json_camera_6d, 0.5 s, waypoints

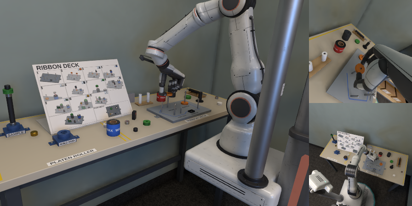R 79 -42 1277, -3 94 34, 71 -22 67, 22, tips 24 37 154, 24 97 156, 9 64 89, -14 61 80, -31 59 72. Base. Camera 450, 5 -95 -32
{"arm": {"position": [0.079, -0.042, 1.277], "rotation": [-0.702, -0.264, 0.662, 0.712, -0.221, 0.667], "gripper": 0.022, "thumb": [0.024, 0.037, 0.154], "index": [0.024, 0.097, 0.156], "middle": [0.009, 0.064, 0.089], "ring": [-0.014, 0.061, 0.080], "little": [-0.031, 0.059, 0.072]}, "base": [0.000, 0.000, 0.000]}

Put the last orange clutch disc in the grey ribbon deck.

{"arm": {"position": [0.078, -0.022, 1.283], "rotation": [-0.701, -0.265, 0.662, 0.712, -0.221, 0.666], "gripper": 0.006, "thumb": [0.024, 0.044, 0.152], "index": [0.025, 0.091, 0.154], "middle": [0.009, 0.064, 0.089], "ring": [-0.014, 0.062, 0.079], "little": [-0.030, 0.059, 0.072]}, "base": [0.000, 0.000, 0.000]}
